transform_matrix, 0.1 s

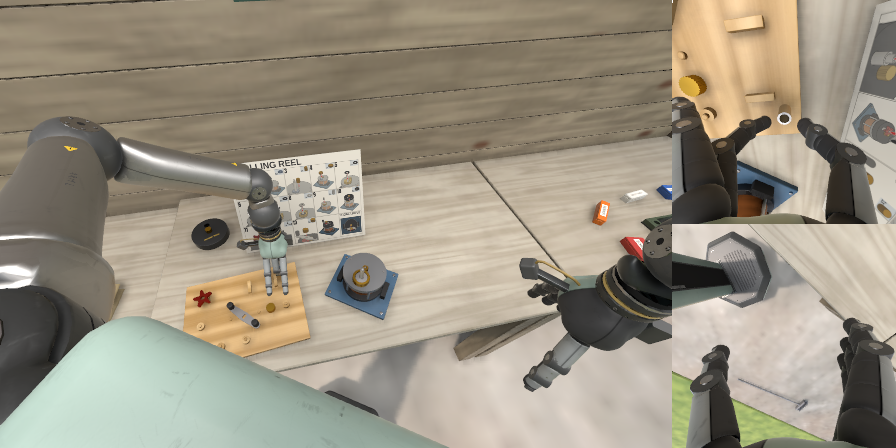R 349 -235 1182, 0 1 -100, 97 -26 -1, 126, tips 0 -75 145, 23 74 147, 0 74 147, -23 74 147. L 455 333 897, -4 -2 -100, 90 42 -4, 30, tips 0 25 145, 23 -99 132, 0 -23 147, -23 -101 130. Base. Head 20 51. Camera 126 26 1609, 59 22 -78, 34 -94 0
right matrix: 0.262 0.965 -0.005 0.349 0.965 -0.262 0.005 -0.235 0.004 -0.006 -1.000 1.182; gripper: 0.126; thumb: 0.000 -0.075 0.145; index: 0.023 0.074 0.147; middle: 0.000 0.074 0.147; ring: -0.023 0.074 0.147
left matrix: -0.425 0.904 -0.037 0.455 0.905 0.425 -0.018 0.333 0.000 -0.042 -0.999 0.897; gripper: 0.030; thumb: 0.000 0.025 0.145; index: 0.023 -0.099 0.132; middle: 0.000 -0.023 0.147; ring: -0.023 -0.101 0.130
base: 0.000 0.000 0.000
head: 0.350 0.890

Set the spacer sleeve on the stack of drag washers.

right matrix: 0.262 0.965 -0.005 0.349 0.965 -0.262 0.006 -0.235 0.005 -0.006 -1.000 1.182
left matrix: -0.425 0.905 -0.034 0.454 0.905 0.425 -0.018 0.333 -0.002 -0.039 -0.999 0.884; gripper: 0.027; thumb: 0.000 0.023 0.145; index: 0.023 -0.102 0.129; middle: 0.000 -0.020 0.147; ring: -0.023 -0.103 0.129
head: 0.348 0.890
